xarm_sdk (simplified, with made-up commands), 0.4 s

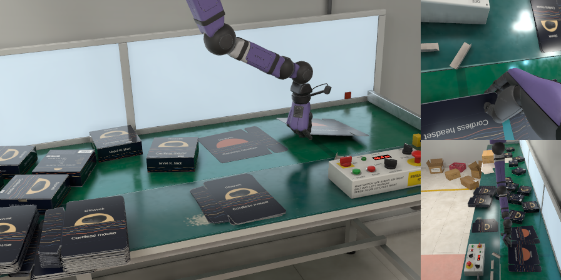R 423 174 63, 35 51 -78, -44 -65 -62, 5, tips 13 35 121, 25 60 122, 6 51 124, -8 29 64, -17 31 56. Base. Camera 25 -1637 822, 3 92 -39, 100 -5 -5
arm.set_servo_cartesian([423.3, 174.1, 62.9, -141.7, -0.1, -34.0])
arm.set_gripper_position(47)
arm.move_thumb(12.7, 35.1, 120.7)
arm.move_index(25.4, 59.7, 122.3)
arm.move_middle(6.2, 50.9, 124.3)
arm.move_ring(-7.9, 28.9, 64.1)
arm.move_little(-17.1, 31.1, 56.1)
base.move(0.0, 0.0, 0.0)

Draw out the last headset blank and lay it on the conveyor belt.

arm.set_servo_cartesian([418.2, 163.6, 28.4, -142.8, -0.2, -33.8])
arm.set_gripper_position(182)
arm.move_thumb(13.3, 25.7, 120.9)
arm.move_index(25.4, 70.9, 122.7)
arm.move_middle(6.5, 62.9, 122.9)
arm.move_ring(-8.1, 29.3, 67.2)
arm.move_little(-16.9, 31.1, 59.6)
base.move(0.1, 0.1, 0.0)
